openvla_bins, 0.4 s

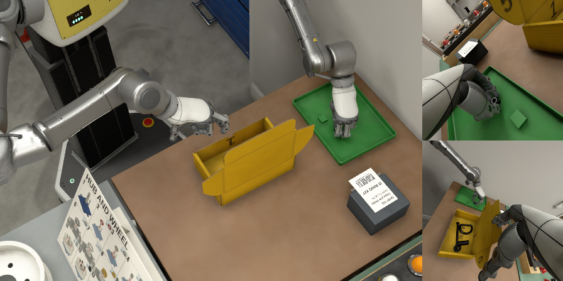R -34 -24 1578, 5 53 84, 99 -17 4, 104, tips 9 -10 133, 26 112 135, 7 113 135, -11 43 72. L 375 -36 1923, 5 53 85, -19 -82 53, 11, tips 16 -36 134, 25 -64 135, 7 -62 134, -11 -44 66. Base. Camera 1646, -5 -53 -85

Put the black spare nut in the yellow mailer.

128 128 128 128 128 128 255 128 128 128 128 128 128 128 128 128 128 128 128 127 120 115 128 128 128 1 128 128 128 128 129 128 128 128 128 128 127 124 128 128 128
